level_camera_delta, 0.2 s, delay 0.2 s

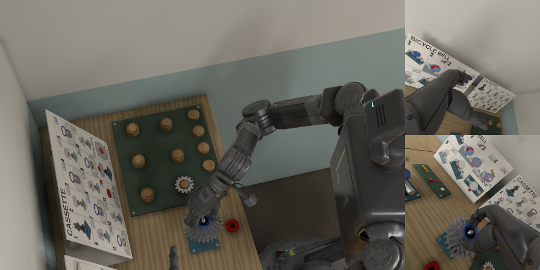R 27 1565 677, 1 100 -3, -83 -1 -55, 41, tips 15 19 125, 24 74 125, 6 75 125, -10 41 63, -21 40 57. L -93 1288 444, -35 34 87, 79 -39 47, 96, tips 15 12 123, 21 -106 124, 4 -106 125, -13 -107 122, -28 -104 102. Base. Camera 1703, 1 85 52, 100 -1 0

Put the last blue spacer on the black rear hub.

R499500501500500500485t500503500i500498500m500499500r500500500l500500500 L500500500500500500500 B500500500
